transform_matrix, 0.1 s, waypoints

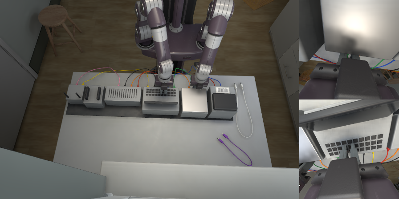R 392 -70 95, 11 0 -99, 0 -100 0, 13. L 344 126 46, -1 0 -100, 0 -100 0, 15. Base. Camera 914 -104 1139, -41 -4 -91, -5 100 -2
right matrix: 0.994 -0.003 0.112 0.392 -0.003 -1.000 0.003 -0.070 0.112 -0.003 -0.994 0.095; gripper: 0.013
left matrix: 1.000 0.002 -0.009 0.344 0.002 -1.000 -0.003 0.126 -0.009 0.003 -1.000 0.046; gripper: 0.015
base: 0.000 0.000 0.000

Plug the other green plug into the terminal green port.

right matrix: 0.996 -0.004 0.094 0.389 -0.005 -1.000 0.004 -0.071 0.094 -0.004 -0.996 0.082; gripper: 0.012
left matrix: 1.000 0.007 0.001 0.345 0.007 -1.000 0.001 0.126 0.001 -0.001 -1.000 0.047; gripper: 0.028
